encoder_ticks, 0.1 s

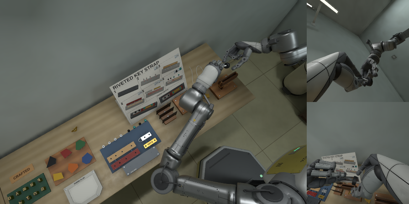R joints 95 73 -89 129 65 -31 120, 601 -54 342, -11 77 -62, 98 -2 -21, 26, tips 13 20 134, 17 77 136, 6 47 80, -11 44 71. L joints 46 49 -37 123 86 -11 -7, 604 -3 359, 25 -87 -43, -19 39 -90, 0, tips 16 -37 134, 18 -56 136, 7 -48 68, -11 -46 61. Torso joints 682. Base. Camera 380 517 1135, 30 -20 -93, -56 -83 0
3132,2878,1030,3515,2787,1695,3414,26,13,20,134,17,77,136,6,47,80,-11,44,71,2566,2608,1632,3448,3025,1922,1973,0,16,-37,134,18,-56,136,7,-48,68,-11,-46,61,682,0,0,2048

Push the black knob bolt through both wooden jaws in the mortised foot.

3121,2868,1036,3516,2763,1691,3433,21,14,24,134,17,72,136,6,47,80,-11,44,71,2566,2608,1632,3448,3026,1922,1972,0,19,-46,132,18,-52,134,7,-48,68,-11,-46,61,682,0,0,2048
